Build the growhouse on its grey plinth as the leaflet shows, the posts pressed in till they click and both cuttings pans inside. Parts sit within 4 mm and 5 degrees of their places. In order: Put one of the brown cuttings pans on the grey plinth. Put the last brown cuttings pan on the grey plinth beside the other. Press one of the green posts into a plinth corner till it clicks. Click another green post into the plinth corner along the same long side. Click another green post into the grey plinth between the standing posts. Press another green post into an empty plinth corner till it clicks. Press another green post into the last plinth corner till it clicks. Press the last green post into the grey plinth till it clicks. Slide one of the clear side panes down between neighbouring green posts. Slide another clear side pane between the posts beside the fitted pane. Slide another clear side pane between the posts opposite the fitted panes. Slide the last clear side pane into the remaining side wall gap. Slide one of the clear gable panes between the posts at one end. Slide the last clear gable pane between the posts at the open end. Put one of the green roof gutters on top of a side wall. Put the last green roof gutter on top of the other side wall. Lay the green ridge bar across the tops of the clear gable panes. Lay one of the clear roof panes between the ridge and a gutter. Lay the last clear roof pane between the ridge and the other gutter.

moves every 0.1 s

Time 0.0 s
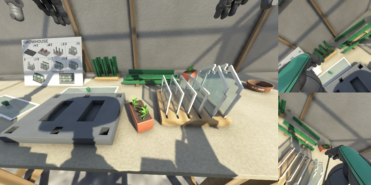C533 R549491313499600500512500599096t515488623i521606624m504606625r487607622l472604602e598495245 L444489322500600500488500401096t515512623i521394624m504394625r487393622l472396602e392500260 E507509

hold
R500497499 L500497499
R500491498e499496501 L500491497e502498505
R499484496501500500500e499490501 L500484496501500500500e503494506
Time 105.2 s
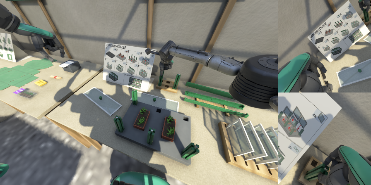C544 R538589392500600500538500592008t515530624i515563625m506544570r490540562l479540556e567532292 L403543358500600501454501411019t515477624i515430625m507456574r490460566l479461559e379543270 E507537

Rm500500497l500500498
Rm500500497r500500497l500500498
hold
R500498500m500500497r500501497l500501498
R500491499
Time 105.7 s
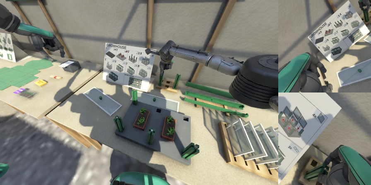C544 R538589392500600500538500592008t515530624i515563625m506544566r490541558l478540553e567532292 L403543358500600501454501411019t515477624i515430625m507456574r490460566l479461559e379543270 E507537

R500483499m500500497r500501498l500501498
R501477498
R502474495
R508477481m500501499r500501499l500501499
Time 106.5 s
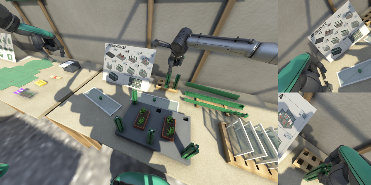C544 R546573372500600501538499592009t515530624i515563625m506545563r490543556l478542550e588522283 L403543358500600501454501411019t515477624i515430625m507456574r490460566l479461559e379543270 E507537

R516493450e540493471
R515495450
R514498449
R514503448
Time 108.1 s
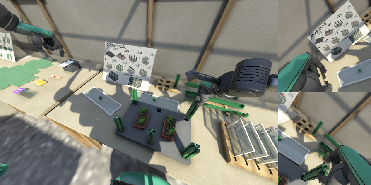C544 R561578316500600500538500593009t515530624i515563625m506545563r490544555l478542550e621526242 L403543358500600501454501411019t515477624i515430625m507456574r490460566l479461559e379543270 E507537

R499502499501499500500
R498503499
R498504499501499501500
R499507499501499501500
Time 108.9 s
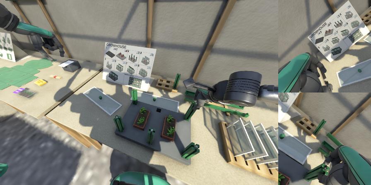C544 R560584316499600502536499593009t515530624i515563625m506545563r490544555l478542550e622528242 L403543358500600501454501411019t515477624i515430625m507456574r490460566l479461559e379543270 E507537

hold
hold
hold
R500505499502500499500t504531487i506470486m500500501r500499501l501500501
R499511498503500498500t506542479i509460477
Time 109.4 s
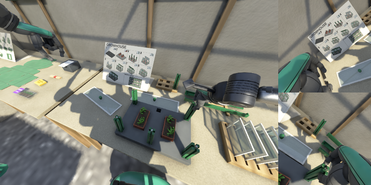C544 R560585316500600503536498593008t515531624i515563625m506545563r490543556l478542551e622529242 L403543358500600501454501411019t515477624i515430625m507456574r490460566l479461559e379543270 E507537

R499515498503500499500t506542478i509459476
R499515499502500499500
R500517499m500500499r499501499
R501523499i509457475
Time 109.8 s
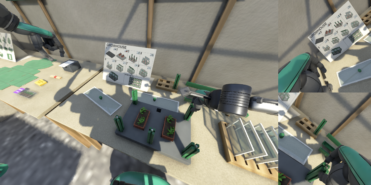C544 R560589316502600507536493593006t515534623i515565625m506545563r490543556l478542551e622530244 L403543358501600501454501411019t515477624i515430625m507456574r490460566l479461559e380543271 E507537

R501522500
R501521501
hold
hold
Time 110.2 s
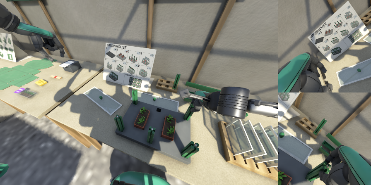C544 R560590316502600508536492593005t515536622i515567625m506545563r490543556l478542551e622531244 L403543358501600501454501411019t515477624i515430625m507456574r490460566l479461559e380543271 E507537

R501514502
R501507502e498497503
R501502502
R501497502
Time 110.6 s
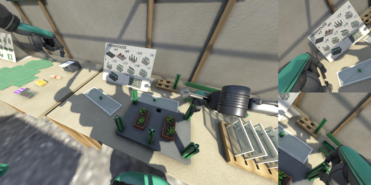C544 R560589315501600506536494593005t515536622i515566625m506545563r490543556l478542551e622530243 L403543358500600501454501411019t515477624i515430625m507456574r490460566l479461559e379543270 E507537

R501496501
hold
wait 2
Rt503530486i506465485
R500498501t501511497i502487497
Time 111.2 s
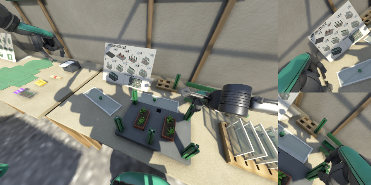C544 R560589315501600505536495593006t516534623i515565625m506545562r490543556l478542551e622530243 L403543358500600501454501411019t515477624i515430625m507456574r490460566l479461559e379543270 E507537

R500498501t500500499i500501500
Rt500500499i500502499
Rt500500499i500503499
Rt500500499i500503500
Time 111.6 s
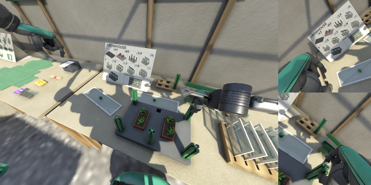C544 R560589316501600506536494593011t515531623i515568625m506545562r490543556l478542551e622530243 L403543358500600501454501411019t515477624i515430625m507456574r490460566l479461559e379543270 E507537

Rt500496500i500505501m500499502r500499501l500499501
Rt500492501i500503501m500499506r500500503l500500503
R500499500t500492501i500501500m500498507r500499504l501498505
R500491499t500496501i500498500m500499507r501497505l500499503
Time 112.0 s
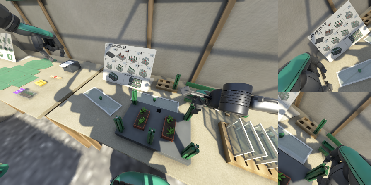C544 R560588316501600505536494593019t515523624i515572625m506543569r490542560l478540555e622530243 L403543358500600501454501411019t515477624i515430625m507456574r490460566l479461559e379543270 E507537

R500482500m500500506r500498505l501498504
R500474507m500501503r500499504l501499504
R501470517m500500502r500500502l501499503
R502473533m500500501r500500502l500500502
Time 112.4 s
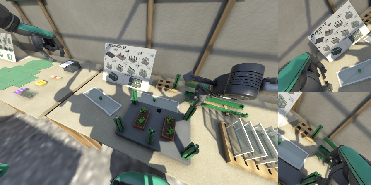C544 R561577321501600506536494593018t515523624i515570625m506543573r490540564l479539559e621527244 L403543358500600501454501411019t515477624i515430625m507456574r490460566l479461559e379543270 E507537

R503480547499501500500e488487527
R503486554e484486531
R504489556499500501500r500500501
R504491556499500501500
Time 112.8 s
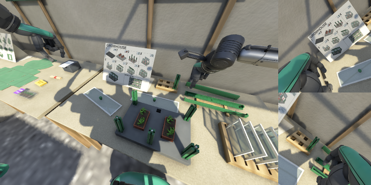C544 R562571343500600503537497593018t515523624i515570625m506543574r490540566l478539560e615522256 L403543358500600501454501411019t515477624i515430625m507456574r490460566l479461559e379543270 E507537

R505494556
R504501556500501500500e475498532
R503509555499501500500e472500532
R502514553e469506533
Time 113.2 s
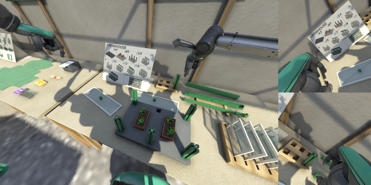C544 R564572367500600500538500593018t515523624i515570625m506543574r490540566l478539560e604521270 L403543358500600501454501411019t515477624i515430625m507456574r490460566l479461559e379543270 E507537

R501517549500500500500e470510528
R500515537
R500513524
R501508511501501500500
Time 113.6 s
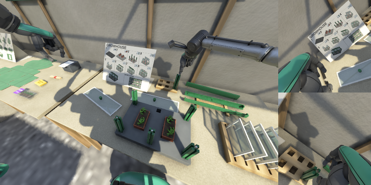C544 R564578381499600500538500593018t515523624i515570625m506543574r490540566l478539560e593525280 L403543358500600501454501411019t515477624i515430625m507456574r490460566l479461559e379543270 E507537

R501503503
hold
hold
hold
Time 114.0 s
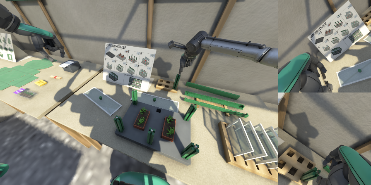C544 R564578381499600501538500592018t515523624i515570625m506543574r490540566l478539560e592525281 L403543358500600501454501411019t515477624i515430625m507456574r490460566l479461559e379543270 E507537

R500507500500499500500
R500514501
R501518501
R500518500
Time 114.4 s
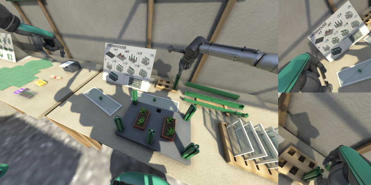C544 R564584382499600500538500593018t515523624i515570625m506543574r490540566l478539560e592528281 L403543358500600501454501411019t515477624i515430625m507456574r490460566l479461559e379543270 E507537

R500517499
R500514500
R500509500
R500503500
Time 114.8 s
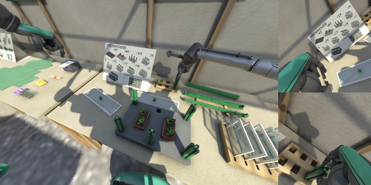C544 R564589382499600500538500593018t515523624i515570625m506543574r490540566l478539560e592530282 L403543358500600501454501411019t515477624i515430625m507456574r490460566l479461559e379543270 E507537

hold
Rt500502500i500497500
Rt500504500i500495500
Ri500495500
Rt500503500i500495500
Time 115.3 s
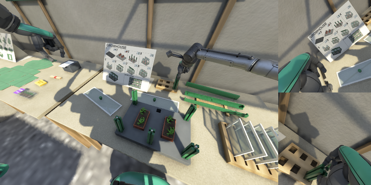C544 R564589382499600500538500593013t515526624i516566626m506543574r490540566l478539560e592531282 L403543358500600501454501411019t515477624i515430625m507456574r490460566l479461559e379543270 E507537

Rt500503500i500495500
Rt500503500i500495500
Rt500501500i500497499
Rt500507498i501492497m500500499r500500498l500500498
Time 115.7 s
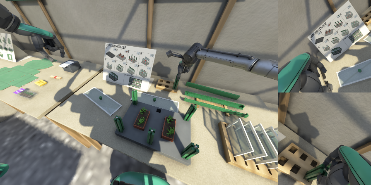C544 R564589382499600501538500593011t515527624i515563626m506543574r490540566l478539560e592530282 L403543358500600501454501411019t515477624i515430625m507456574r490460566l479461559e379543270 E507537

Rt501513497i502487496m500500497r500500497l501500497
Rt501515496i502486496r500500497
Rt501516496i502486496m500500497r500500497l501501497
Ri502485495m500500497r500500497
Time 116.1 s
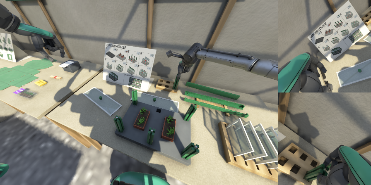C544 R564589382499600501538500593009t515528624i515561625m506543571r490540563l479539556e592530282 L403543358500600501454501411019t515477624i515430625m507456574r490460566l479461559e379543270 E507537

Rt501516495m500500497r500500497l500500498
Ri503484494m500500497r500500497l500500498
Rt502517495m500500497l500500498
R500498499i503483494m500500497r500501497l500501498
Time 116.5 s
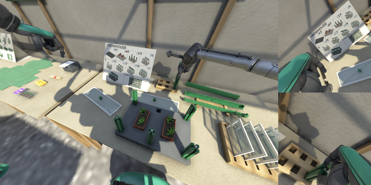C544 R564589382499600501538500593009t515529624i516561625m507544567r490540559l479540554e592531282 L403543358500600501454501411019t515477624i515430625m507456574r490460566l479461559e379543270 E507537

R500491499m500500497l500501498
R500482500e499491501
R498476498500499499500m500501498r500501499l500501499e500487499
R496474494500496499500t502519494l500501499e504487496
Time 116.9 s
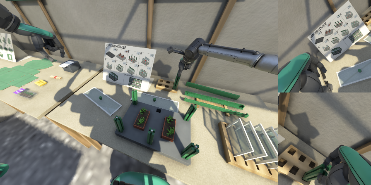C544 R564583381500600501537500593009t515529624i516561625m507544564r490541557l478541552e592527281 L403543358500600501454501411019t515477624i515430625m507456574r490460566l479461559e379543270 E507537

R491476486500490500500t502520494i503481493m500501499r499501499
R486480478499485501500r499501499
R484484474499483500500
R484486475500482500500
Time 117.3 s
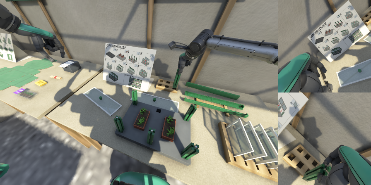C544 R559575374500600500519500598009t515529624i516561625m507545563r490542556l478542551e599524276 L403543358500600501454501411019t515477624i515430625m507456574r490460566l479461559e379543270 E507537

R485488477500482500500
R486489479500482500500
R487489480500482500500
R488490480499482501500e510497489
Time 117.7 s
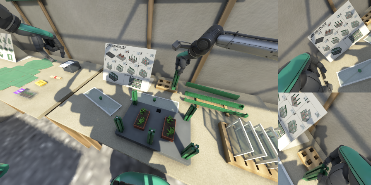C544 R553570364500600501492499600009t515529624i516561625m507545563r490542556l478542551e605524270 L403543358500600501454501411019t515477624i515430625m507456574r490460566l479461559e379543270 E507537

R488490480499481501500e509498490
R488490480500481500500e508499491
R488491480500482500500e507500492
R488493480500482500500
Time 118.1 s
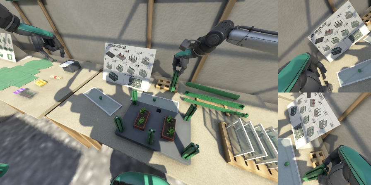C544 R547566356500600501466499594009t515529624i516561625m507545563r490542556l478542551e608523266 L403543358500600500454501411019t515477624i515430625m507456574r490460566l479461559e379543270 E507537

R487495480499482500500
R487498480499482500500
R487500480500482501500
R486503480500482501500
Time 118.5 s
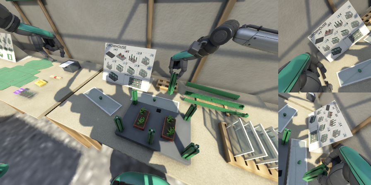C544 R541565347500600501442499581009t515529624i516561625m507545563r490542556l478542551e610524264 L403543358500600501454501411019t515477624i515430625m507456574r490460566l479461559e379543270 E507537

R485506481499482500500
R484508481499482500500
R484512481500482500500e500506501
R484514481500482500500e500506501
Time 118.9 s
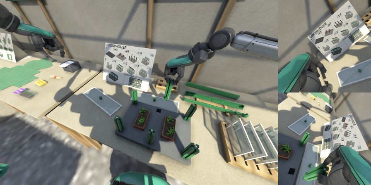C544 R535569339500600501422500563009t515529624i516561625m507545563r490542556l478542551e611527264 L403543358500600501454501411019t515477624i515430625m507456574r490460566l479461559e379543270 E507537

R482516481500482500500e498506503
R482518481500483501500
R485517484500486501500
R489515488499490500500
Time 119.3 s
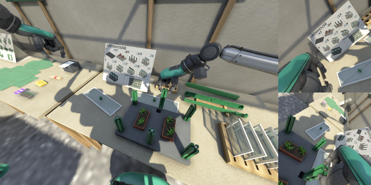C544 R528577332500600501409499542009t515529624i516561625m507545563r490542556l478542551e610531265 L403544358500600501454501411019t515477624i515430625m507456574r490460566l479461559e379543270 E507537

R494508494
hold
hold
hold
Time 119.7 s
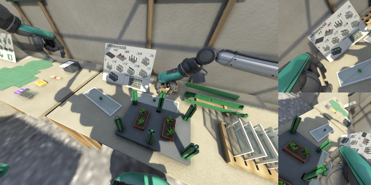C544 R526579330500600500408500538009t515529624i516561625m507545563r490542556l478542551e610532266 L403544358500600501454501411019t515477624i515430625m507456574r490460566l479461559e379543270 E507537

R499502499501501500500
R498504499502503500500
R498508499
R500510500
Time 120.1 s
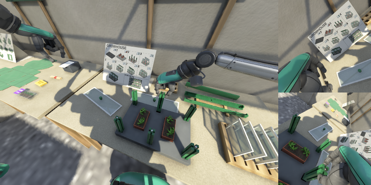C544 R525581330500600502409499541009t515529624i516561625m507545563r490542556l478542551e610533265 L403544358500600501454501411019t515477624i515430625m507456574r490460566l479461559e379543270 E507537

R500511500t503520493i503482493r500501500
R500510500
R500506500
hold
